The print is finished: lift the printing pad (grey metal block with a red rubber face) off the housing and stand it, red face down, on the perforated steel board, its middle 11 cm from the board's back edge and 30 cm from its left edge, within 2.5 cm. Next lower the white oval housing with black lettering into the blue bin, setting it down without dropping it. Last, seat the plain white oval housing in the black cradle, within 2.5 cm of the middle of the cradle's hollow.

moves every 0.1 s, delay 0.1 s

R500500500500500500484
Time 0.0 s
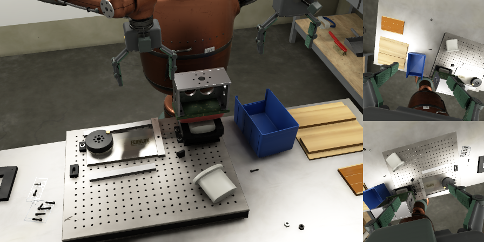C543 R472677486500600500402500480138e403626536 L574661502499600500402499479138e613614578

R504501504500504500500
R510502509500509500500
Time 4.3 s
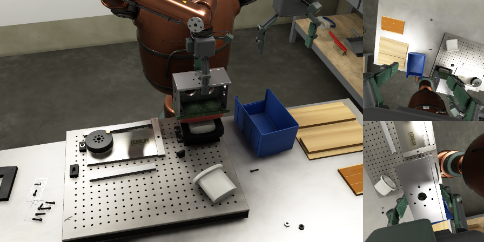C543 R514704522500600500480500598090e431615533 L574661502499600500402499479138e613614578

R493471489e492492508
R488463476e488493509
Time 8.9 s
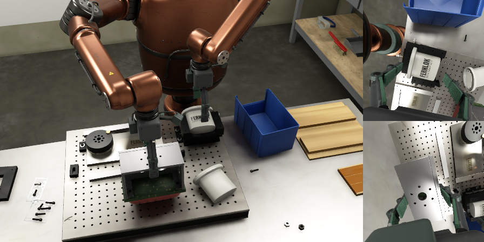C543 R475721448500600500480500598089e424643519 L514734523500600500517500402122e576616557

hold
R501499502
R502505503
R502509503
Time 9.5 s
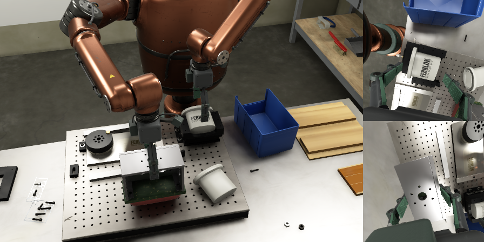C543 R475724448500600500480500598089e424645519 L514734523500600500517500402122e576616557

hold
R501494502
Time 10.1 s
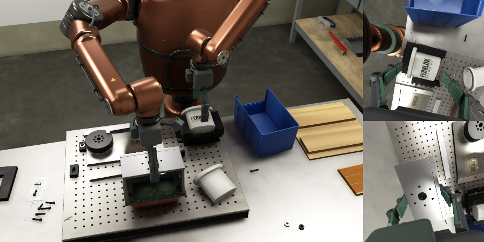C543 R475726449500600500480500598089e424646518 L514734523500600500517500402122e576616557

R500492502 L500529501
R499488501 L500534500
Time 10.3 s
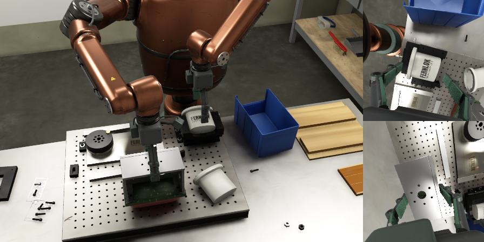C543 R475724449500600500480500598095e424645518 L514737524500600500518500402122e575617556

R499477500 L500530499
R499469501 L500522501500500500464
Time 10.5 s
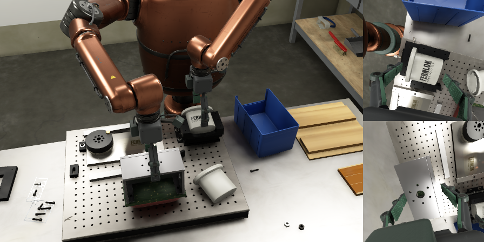C543 R475723449500600500480500598109e424645518 L514742523500600500518500402122e573619554

R500468502 L500512501
R500473502500500500500e503487504
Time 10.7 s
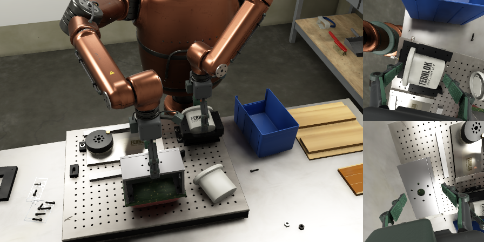C543 R475719449500600500480500598108e425643519 L514746523500600500518500402121e572622552

R500483500
L500501500
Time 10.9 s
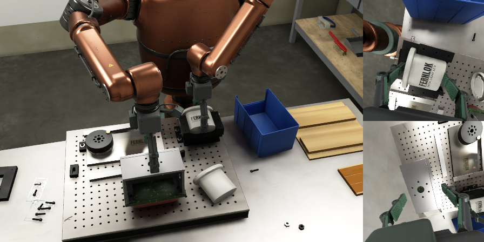C543 R475714449500600500480500598108e425641520 L514748524500600500518500402106e572623552

R500497500
hold
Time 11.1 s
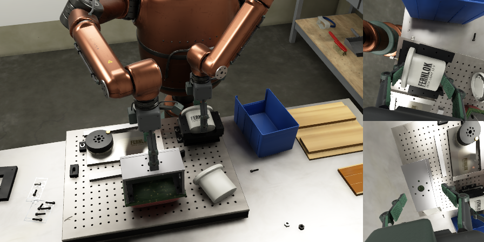C543 R475712449500600500480500598108e425640520 L514748524500600500518500402101e572623552

hold
hold
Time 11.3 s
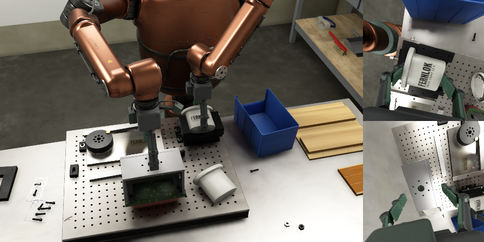C543 R475712449500600500480500598108e425640520 L514748524500600500518500402100e572623552

R511499502500498500513 L500493500
R523499504501495500500 L500485500
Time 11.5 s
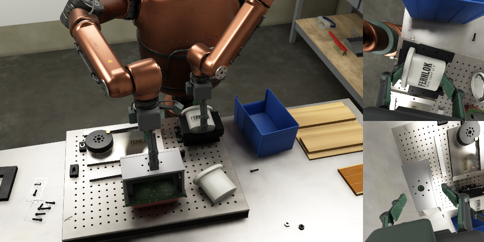C543 R475712449500600500480500598108e425640520 L514748524500600500518500402100e572623552

R541499506502491500500 L501470500
R556499508502488501500 L504459502
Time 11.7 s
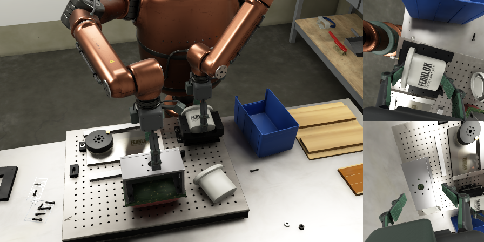C543 R478712449500600500478500598112e427640520 L514746523500600500518500402100e572622552

R567500510502486501500 L516454504501499500500e524475523
R573500511502485501500 L532456508502498500500e535477527
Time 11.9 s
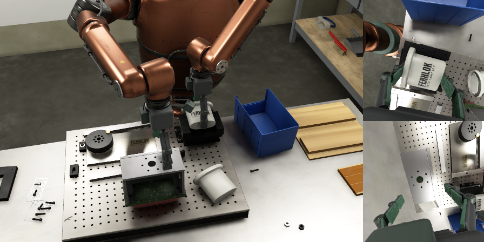C543 R485712450500600502472498596121e433641518 L514741523500600500518500402100e574619554

R575500511502484501500 L548468511503497501500e547483528
R575503511502484501500 L559482514504496501500e555492527
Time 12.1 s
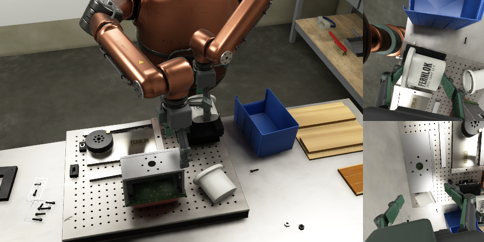C543 R497712451499600503464497593121e442643517 L518733524500600500519500402100e579615558

R571513511502485501500 L566493515505496501500
R564527510502487501500 L568498516505495501500e565511525
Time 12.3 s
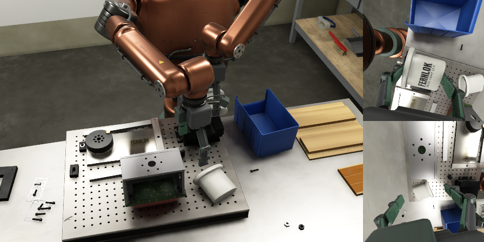C543 R508712453498600504456495590121e453646516 L527729526499600502521502402100e588613563

R545546508501490501500 L569499516505495501500e566516528
R527560507 L568499516505495501500e568523530
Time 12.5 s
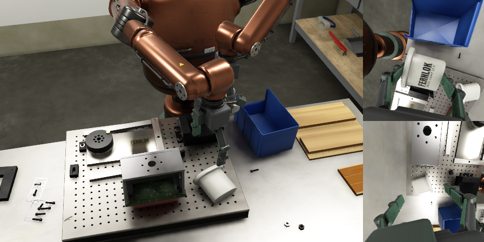C543 R519715454497600506449494586121e464651517 L538729528498600504523505403100e598614567

R511568505 L569499516505496500500e563522534
R503567504 L568501516505496500500e560526536
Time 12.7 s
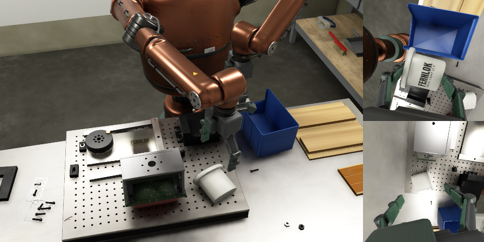C543 R525724456496600506446493584121e470656517 L549729531497600507526507404100e609617572

R500557503 L565504515504496500500e553526536
R499543502 L559508514504496500500
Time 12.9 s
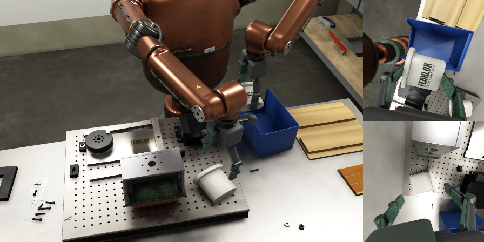C543 R526735456496600506445493583121e470661516 L560729533496600509528510404100e619621577

R500525501 L543514510503497500500
L525518507
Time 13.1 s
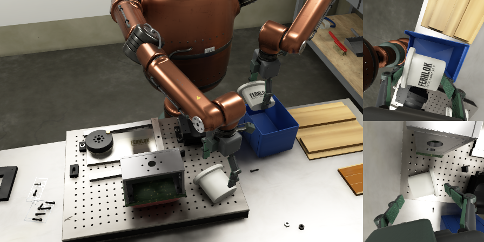C543 R526743457496600506445493583121e469665515 L570730535496599511530512405100e627625583

L511515503
R498502500
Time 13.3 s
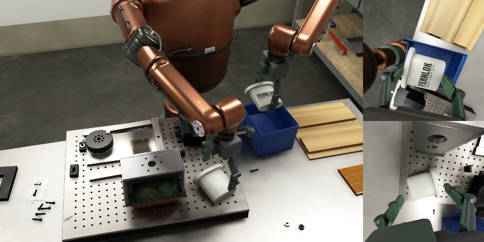C543 R526746457496600506445493583121e469666515 L575733537495599513531513406100e631628585

hold
hold
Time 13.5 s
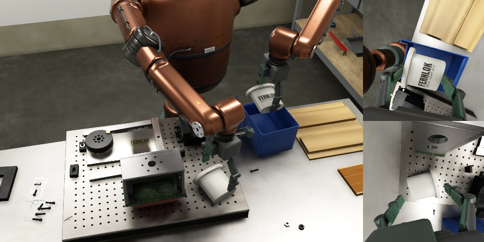C543 R526746456496600506445493583121e469666515 L576735537496599513531514406100e631629585

hold
hold
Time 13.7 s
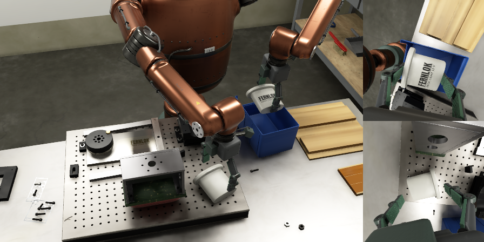C543 R526746457496600506445493583121e469666515 L576735537496599513531513406100e631629585

hold
hold
L499500499
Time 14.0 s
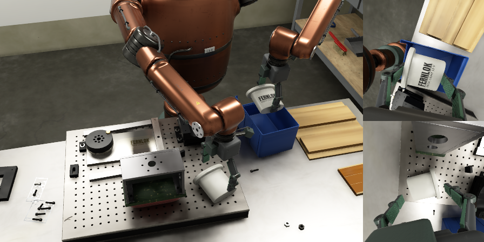C543 R526746457496600506445493583121e469666515 L576735537496599513531513406100e631629585

hold
R499499500
hold
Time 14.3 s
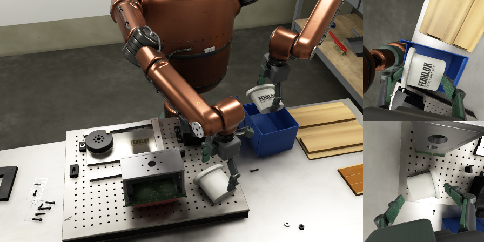C543 R526746457496600506445493583121e468666515 L576735537496599513531513406100e631629585

L499499500
R500499501500499500500
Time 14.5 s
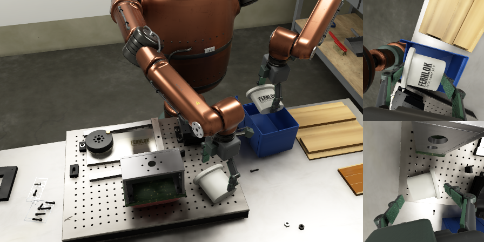C543 R526746456496600506445493583121e468666515 L576735536496599513531513406100e631629585

hold
hold
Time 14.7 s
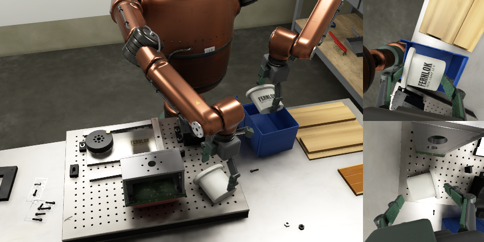C543 R526746457496600506445493583121e468666515 L576735536496599513531513406100e631629584

L500511500500499500500e503509496
L501524500e505519491
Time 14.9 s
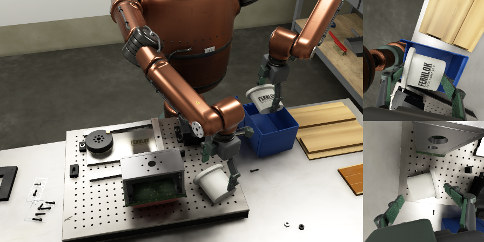C543 R526746457496600506444493583121e468666515 L576735536496599513531513406100e631629584

L501542500
L501556500
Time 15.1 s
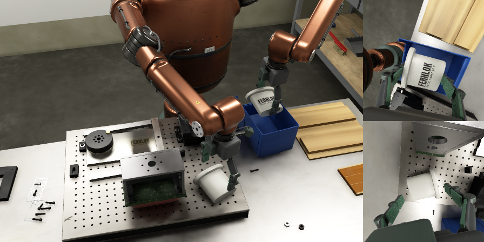C543 R526746457496600506444493583121e468666515 L576739536496599513532514406100e631631583

L500564500
L499565501
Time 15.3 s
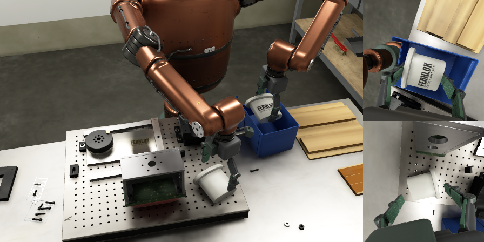C543 R526746457496600506444493583121e468666515 L576749536496599513532514406100e632636580

L499556501e495527477
L500543501e494520482
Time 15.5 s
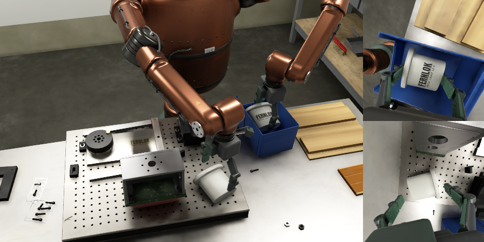C543 R526746457496600506444493583121e468666515 L576759536496599514532514406100e631641575

L500530501
L500520501
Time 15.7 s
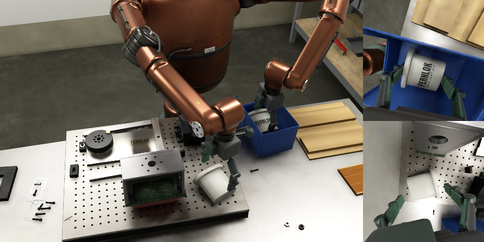C543 R526746457496600506444493583121e468666515 L576766536496599513532514406100e630645572

hold
hold
